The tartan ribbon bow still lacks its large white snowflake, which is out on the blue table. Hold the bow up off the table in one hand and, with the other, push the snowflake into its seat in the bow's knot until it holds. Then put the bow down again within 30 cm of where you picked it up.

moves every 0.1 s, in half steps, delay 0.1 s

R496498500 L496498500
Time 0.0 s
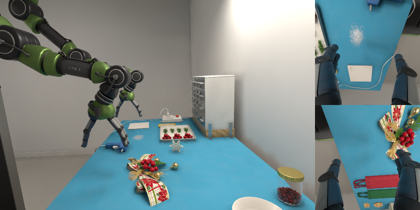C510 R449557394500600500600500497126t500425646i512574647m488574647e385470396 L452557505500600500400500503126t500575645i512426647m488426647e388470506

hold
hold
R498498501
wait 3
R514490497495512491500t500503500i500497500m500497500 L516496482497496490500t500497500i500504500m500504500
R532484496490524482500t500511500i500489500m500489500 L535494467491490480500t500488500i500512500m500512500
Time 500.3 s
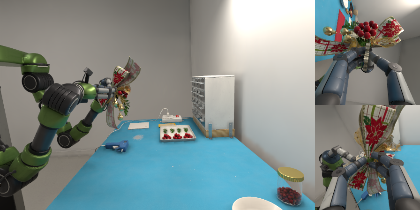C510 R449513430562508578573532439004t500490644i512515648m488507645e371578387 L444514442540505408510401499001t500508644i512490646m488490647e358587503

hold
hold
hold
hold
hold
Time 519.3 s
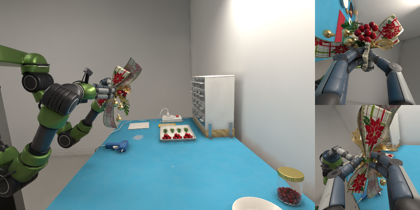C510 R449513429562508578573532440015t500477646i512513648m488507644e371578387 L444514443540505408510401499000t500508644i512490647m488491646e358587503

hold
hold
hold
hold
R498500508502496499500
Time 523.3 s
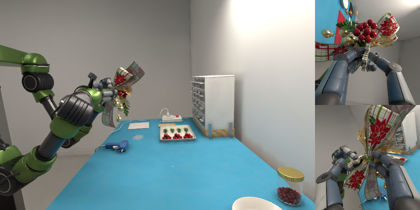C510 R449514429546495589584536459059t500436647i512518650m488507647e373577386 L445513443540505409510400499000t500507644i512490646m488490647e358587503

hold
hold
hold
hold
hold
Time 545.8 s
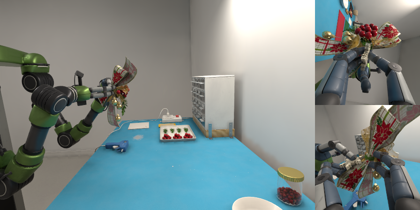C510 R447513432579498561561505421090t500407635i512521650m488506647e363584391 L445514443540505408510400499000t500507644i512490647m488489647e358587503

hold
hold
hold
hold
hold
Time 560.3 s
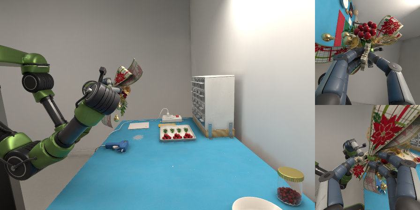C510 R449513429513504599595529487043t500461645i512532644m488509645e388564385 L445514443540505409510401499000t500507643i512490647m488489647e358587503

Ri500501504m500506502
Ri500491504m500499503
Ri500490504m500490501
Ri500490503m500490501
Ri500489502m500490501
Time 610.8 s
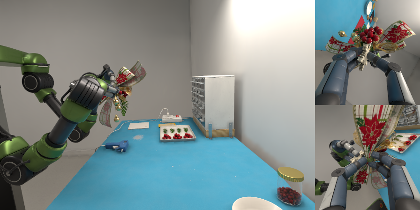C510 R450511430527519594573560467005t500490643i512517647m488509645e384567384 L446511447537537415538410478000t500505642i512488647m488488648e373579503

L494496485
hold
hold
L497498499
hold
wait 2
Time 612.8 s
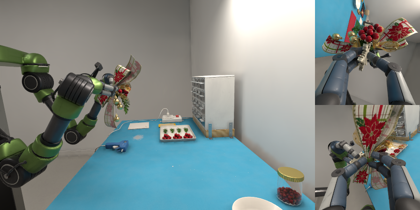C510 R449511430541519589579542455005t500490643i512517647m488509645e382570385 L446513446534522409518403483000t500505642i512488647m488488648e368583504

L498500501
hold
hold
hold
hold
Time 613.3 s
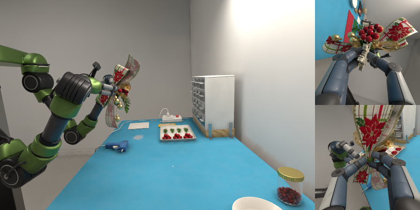C510 R449511430544519588579538452005t500490643i512517647m488509645e381570385 L446513446533520408514402484000t500505642i512488647m488488648e367583505

hold
hold
hold
hold
hold
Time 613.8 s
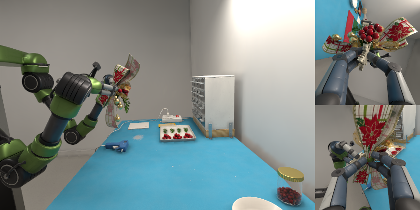C510 R449511430544519588579538452005t500490643i512517647m488509645e381570385 L446513446533520408514402484000t500505642i512488647m488488648e367583505

hold
L496498500501498502500
L493496499
L492496498499498503500
hold
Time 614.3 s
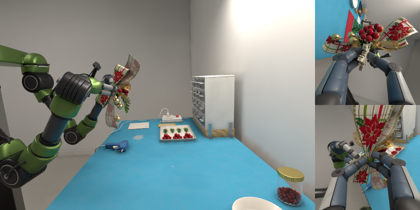C510 R449511430544519588579538452005t500490643i512517647m488509645e381570385 L446513446533520408514402484000t500505642i512488647m488488648e367583505

L496498497
L496498497
L495498496
L495498496
L495498496
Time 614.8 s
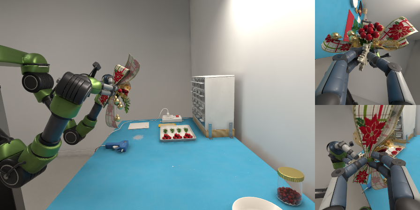C510 R449511430544519588579538452005t500490643i512517647m488509645e381570385 L445513445534520408515402484000t500505642i512488647m488488648e367583504

hold
hold
hold
L497498499
L495498496500498500500
L494496494
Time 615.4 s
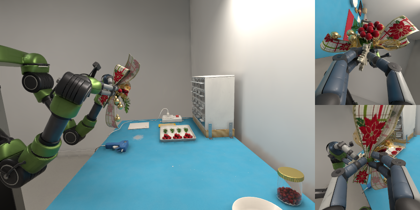C510 R449511430544519588579538452005t500490643i512517647m488509645e381570385 L445513444534520408515402484000t500505642i512488647m488488648e367583504

L493496492
L493496492
L494498494
L494498494
L495498496
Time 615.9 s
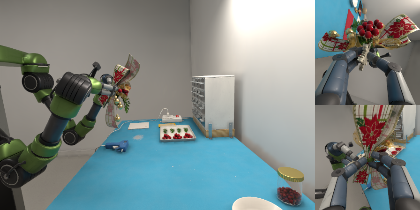C510 R449511430544519588579538452005t500490643i512517647m488509645e381570385 L444512443534520408515402485000t500505642i512488647m488488648e366583503

L495498496
hold
hold
Rt500514493i500482493m500490495
Rt500517492i500480492m500488495
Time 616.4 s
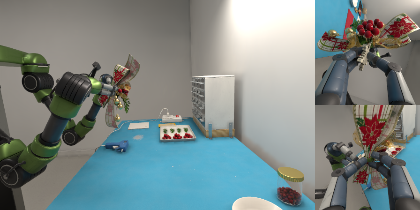C510 R449511430544519588579538452005t500490643i512517647m488509645e381570385 L444512442535520408515402485000t500505642i512488647m488488648e366584503

Rt500519490i500478491m500486493
Rt500520489i500477490m500485493
hold
Rm500486493
Rt500517491i500479491m500488494
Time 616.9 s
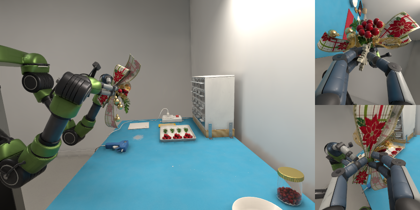C510 R449511430544519588579538452004t500491642i512517647m488508644e381570385 L444512442535520408516402485000t500505642i512488647m488488648e366584503

Rt500512495i500483494m500491497
hold
Rt500515493i500481492m500489495
Rt500518491i500479491m500487494
Ri500478491
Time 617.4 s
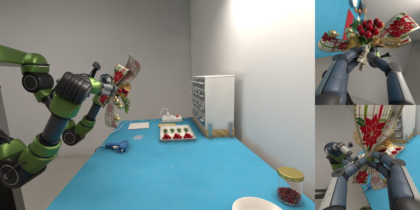C510 R449511430544519588579538452005t500491643i512517647m488508645e381570385 L444512442535520408516402485000t500505642i512488647m488488648e366584503

Rm500487494
Ri500479491
hold
Rt500516492i500480492m500488495
hold
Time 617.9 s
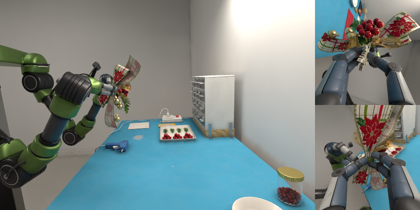C510 R449511430544519588579538452004t500491643i512517647m488508645e381570385 L444512442535520408516402485000t500505642i512488647m488488648e366584503

hold
Rt500515492i500481492m500489495
Rt500515493
hold
hold
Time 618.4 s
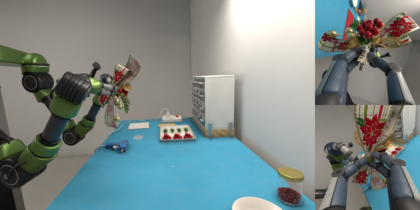C510 R449511430544519588579538452004t500491643i512517647m488508645e381570385 L444512442535520408516402485000t500505642i512488647m488488648e366584503

hold
hold
hold
hold
hold
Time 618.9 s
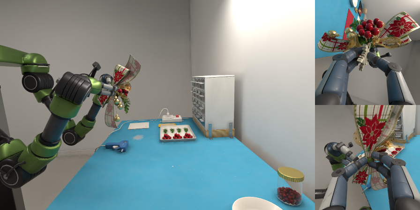C510 R449511430544519588579538452004t500491643i512517647m488508645e381570385 L444512442535520408516402485000t500505642i512488647m488488648e366584503

hold
hold
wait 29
L497500499500498496500
L497502499497498490500
L497504499495498487500
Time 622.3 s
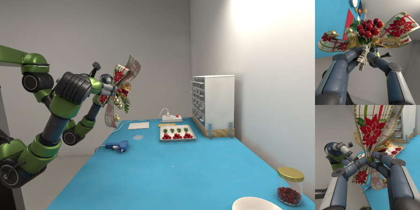C510 R449511430544519588579538452004t500491643i512517647m488508645e381570385 L444512442535520408515402485000t500505642i512488647m488488648e366584503

L497504499495498487500
hold
Rt500513494i500483493m500491496 L497500499497500495500
Rt500514494i500482493m500490496
Rt500515493i500481492m500489495
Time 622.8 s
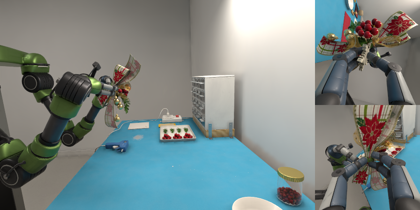C510 R449511430544519588579538452004t500491643i512517647m488508645e381570385 L444513442538515409508401487000t500505642i512488647m488488648e363585503

hold
hold
hold
hold
hold
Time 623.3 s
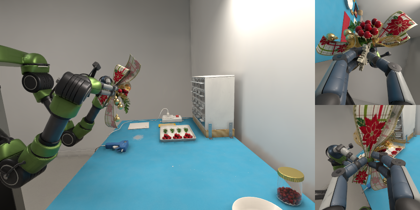C510 R449511430544519588579538452004t500491643i512517647m488508645e381570385 L444513442538514408508401488000t500505642i512488647m488488648e363585503

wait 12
L497496499502502504500
L496494497505502509500
L495492496505504513500
L494490494505506513500
L496490493505506513500
L496492493505506513500
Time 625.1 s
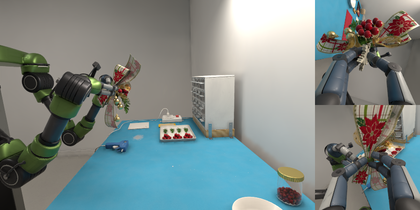C510 R449511430544519588579538452004t500491643i512517647m488508645e381570385 L444512442535519408513402485000t500505642i512488647m488488648e365584503

R497500504
L495496496
hold
hold
hold
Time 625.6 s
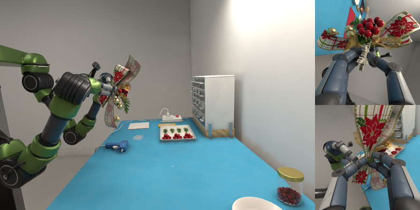C510 R449511430544519588579538452004t500491643i512517647m488508645e381570385 L444512441533523408519403483000t500505642i512488647m488488648e368583502

hold
hold
hold
hold
hold
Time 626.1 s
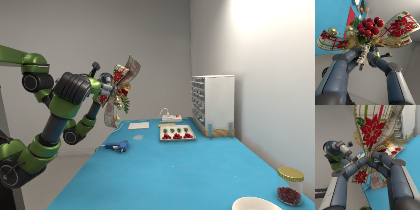C510 R449511430544519588579538452004t500491643i512517647m488508645e381570385 L444512441533523408519403483000t500505642i512488647m488488648e368583502

hold
hold
hold
hold
hold
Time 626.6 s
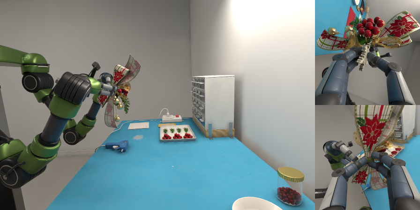C510 R449511430544519588579538452004t500491643i512517647m488508645e381570385 L444512441533523408519403483000t500505642i512488647m488488648e368583502

hold
hold
hold
hold
hold
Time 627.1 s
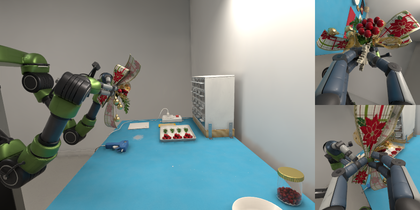C510 R449511430544519588579538452004t500491643i512517647m488508645e381570385 L444512441533523408519403483000t500505642i512488647m488488648e368583502

hold
hold
hold
hold
hold
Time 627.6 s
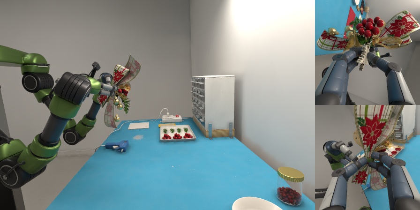C510 R449511430544519588579538452004t500491643i512517647m488508645e381570385 L444512441533523408519403483000t500505642i512488647m488488648e368583502

hold
L498496496502502504500
L498494496503504510500
L498492496505504513500
L496492497505504513500
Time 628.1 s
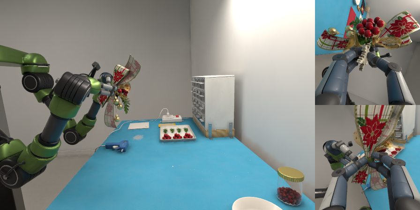C510 R449511430544519588579538452004t500491643i512517647m488508645e381570385 L444511441532523408520404482000t500505642i512488647m488488648e369582502

hold
L496496497
hold
hold
L497498495499506498500
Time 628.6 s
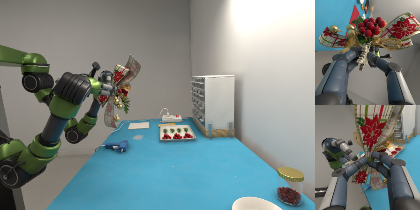C510 R449511430544519588579538452004t500491643i512517647m488508645e381570385 L444511441530528409526406480000t500505642i512488647m488488648e371581502

L496500493497510495500
L496500493495512491500
L495500491497512490500
L495500491497512490500
L495500491497512490500
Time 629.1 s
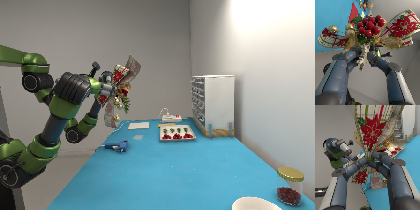C510 R449511430544519588579538452004t500491643i512517647m488508645e381570385 L444511441527526407522405480000t500505642i512488647m488488648e371581503

hold
hold
L494498494499506498500
hold
hold
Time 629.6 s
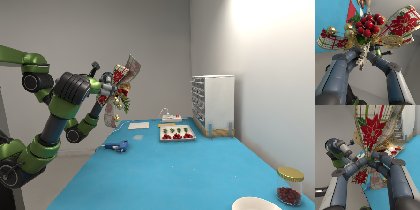C510 R449511430544519588579538452004t500491642i512517647m488508645e381570384 L444511441524524406517404480000t500505642i512488647m488488648e371580503

hold
hold
hold
L495498491501510497500
L495498491501518497500
L498498492503524496500
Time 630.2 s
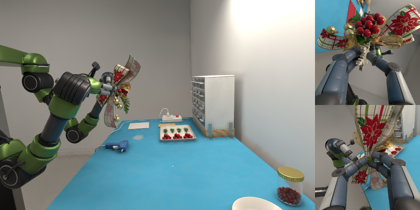C510 R449511430544519588579538452004t500491642i512517647m488508645e381570384 L444511441523524406517404480000t500504642i512487647m488488648e372580503

L498498492502526495500
L499498494502524495500
L496496493502522495500
L496496493501518497500
hold
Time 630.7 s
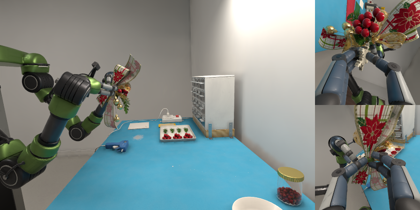C510 R449511430544519588579538452004t500491642i512517647m488508644e381570384 L444511440511525404511404476000t500503641i512487647m488487648e377577503

hold
L494498494
hold
hold
hold
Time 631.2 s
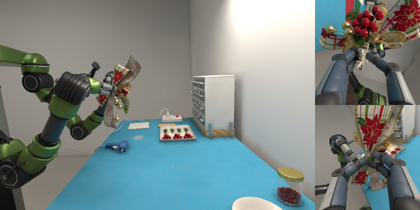C510 R449511430544519588579538452004t500491642i512517647m488508644e381570384 L444511440507525404510404475000t500503641i512486647m488487649e378576503

hold
hold
Rt500515492i500480492m500489495
hold
hold
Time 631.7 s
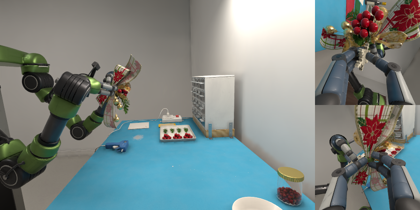C510 R449511430544519588579538452004t500491642i512517647m488508644e381570384 L444511440507525404510404475000t500503641i512486647m488487649e378576503

Rt500516492i500479491m500488494
Rt500517491i500478491m500487494
Rt500518491m500486494
Rt500518490i500477490
hold
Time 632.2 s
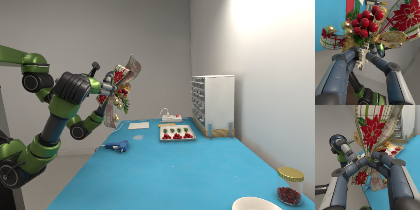C510 R449511430544519588579538452003t500492642i512517647m488508644e381570384 L444511440507525404510404475000t500503641i512486647m488487649e378576503

hold
Rt500519490m500485493
hold
Ri500476490
hold
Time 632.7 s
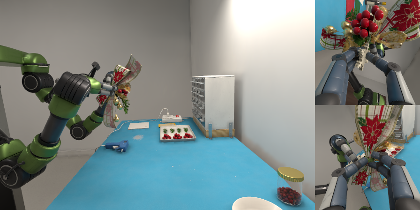C510 R449511430544520588579538452003t500492642i512517647m488508644e381570384 L444511440507525404510404475000t500503641i512486647m488487649e378576503

hold
hold
hold
hold
hold
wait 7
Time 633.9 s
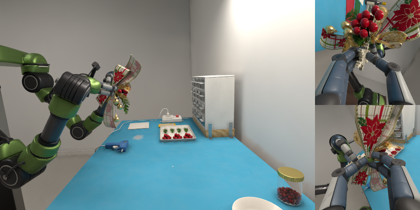C510 R449511430544520588579538452003t500492642i512517647m488508644e381570384 L444511440507525404510404475000t500503641i512486647m488487649e378576503

hold
hold
hold
hold
hold
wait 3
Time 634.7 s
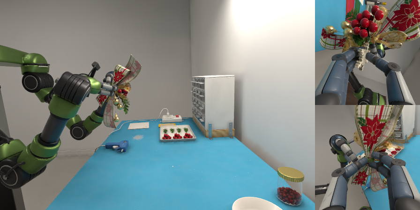C510 R449511430544520588579538452003t500492642i512517647m488508644e381570384 L444511440507525404510404475000t500503641i512486647m488487649e378576503

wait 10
L495498496498500501500
L496498497498496501500
L495498498498492501500
L495498498498492501500
L496500500498492501500
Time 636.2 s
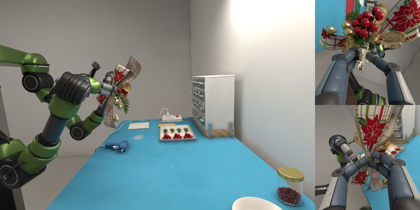C510 R449511430544519588579538452003t500492642i512517647m488508644e381570385 L444511440509525404511404476000t500503641i512486647m488487649e377577503

L496500500498492501500
hold
L497498499500498500500
hold
hold
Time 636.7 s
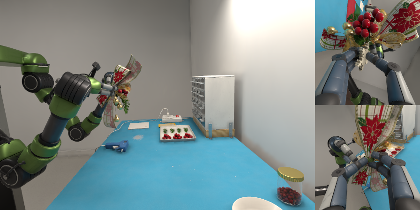C510 R449511430544520588579538452003t500492642i512517647m488508644e381570385 L444511441514525404513404477000t500503641i512487647m488487649e375578503

L496498497
hold
hold
hold
hold
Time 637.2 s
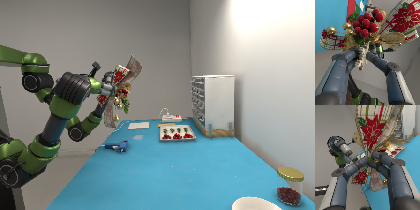C510 R449511430544519588579538452003t500492642i512517647m488508644e381570385 L444511441514525404513404477000t500503641i512486647m488487649e375578503

L497498499500498500500
Rt500518491i500477490m500486494 L498498501498496501500
L496498502498494501500
L496500502498492501500
L497500504500492500500
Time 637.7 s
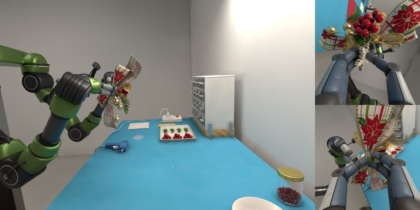C510 R449511430544519588579538452003t500492642i512517647m488508644e381570385 L444511441517525405514404477000t500503641i512486648m488487649e375578503

L497498504500492500500
Rt500513494i500482493m500491496 L499498503
Rt500510496i500484494m500492497
Rm500493497
hold
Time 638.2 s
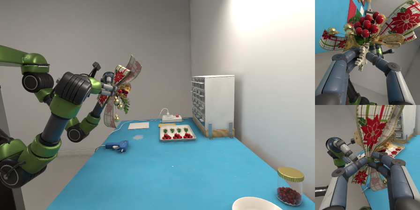C510 R449511430544519588579538452004t500491643i512517647m488508644e381570385 L444511441521525405515404478000t500503641i512486648m488487648e373579503

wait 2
Rt500510496i500485495
hold
Rm500494497
hold
Rt500509497i500486495m500494498
L498498501500498500500
